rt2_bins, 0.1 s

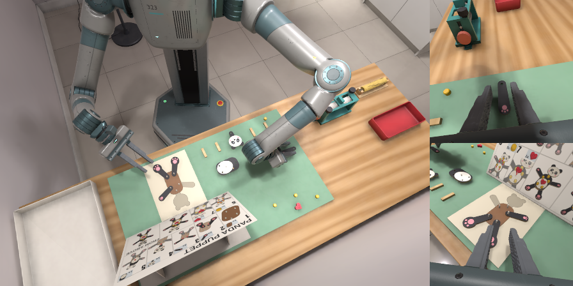R 606 -82 91, 36 67 -65, 88 -47 0, 31. L 492 494 34, -33 69 -65, 90 43 0, 37. Base. Camera 893 181 1005, -39 0 -92, -4 100 1

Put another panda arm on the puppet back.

0 128 128 128 128 128 128 193 128 128 128 128 128 128 182 128 128 128
